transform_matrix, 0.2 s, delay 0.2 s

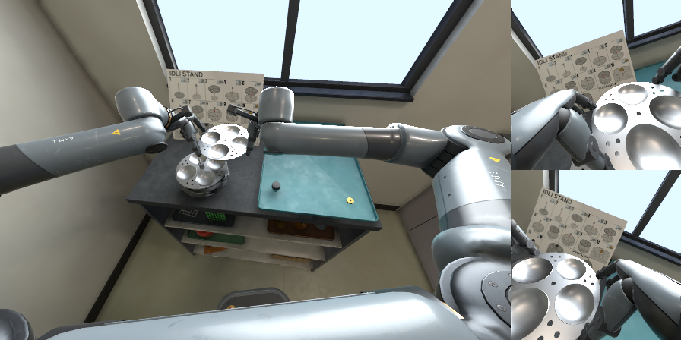R 568 -29 172, 5 30 -95, 98 -21 -2, 61, tips 13 -6 123, 28 100 125, 6 44 70, -13 40 62. L 587 136 169, -1 -31 -95, -100 -1 1, 67, tips 15 11 122, 29 -101 125, 6 -43 69, -13 -41 61. Base. Head -5 50. Camera 127 -7 545, 64 -6 -77, -9 -100 0
right matrix: 0.208 0.977 0.046 0.568 0.930 -0.212 0.299 -0.029 0.301 -0.020 -0.953 0.172; gripper: 0.061; thumb: 0.013 -0.006 0.123; index: 0.028 0.100 0.125; middle: 0.006 0.044 0.070; ring: -0.013 0.040 0.062
left matrix: 0.008 -1.000 -0.007 0.587 -0.951 -0.005 -0.310 0.136 0.310 0.009 -0.951 0.169; gripper: 0.067; thumb: 0.015 0.011 0.122; index: 0.029 -0.101 0.125; middle: 0.006 -0.043 0.069; ring: -0.013 -0.041 0.061
base: 0.000 0.000 0.000
head: -0.091 0.872

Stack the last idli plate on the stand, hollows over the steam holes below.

right matrix: 0.206 0.977 0.046 0.538 0.930 -0.210 0.301 0.045 0.304 -0.019 -0.952 0.167; gripper: 0.046; thumb: 0.017 -0.001 0.124; index: 0.029 0.097 0.126
left matrix: -0.016 -1.000 -0.022 0.555 -0.951 0.022 -0.309 0.203 0.309 0.016 -0.951 0.163; gripper: 0.052; thumb: 0.016 0.008 0.123; index: 0.029 -0.100 0.125
